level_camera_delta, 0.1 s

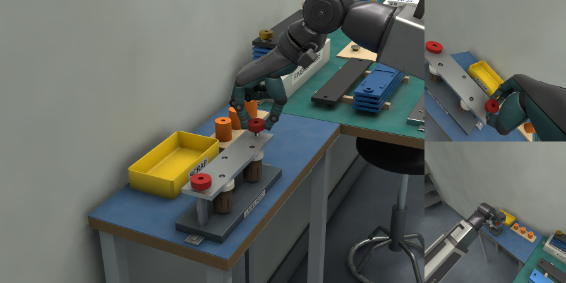R 61 469 991, 0 100 0, -95 0 31, 22, tips 15 29 121, 23 68 123, 6 65 122, -8 30 73, -17 31 64. Base. Camera 575, -2 45 89, 100 4 0

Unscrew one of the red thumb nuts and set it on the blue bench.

R500492500500490500485t502523491i498484496m500488496r500499496l501499496 B500500500
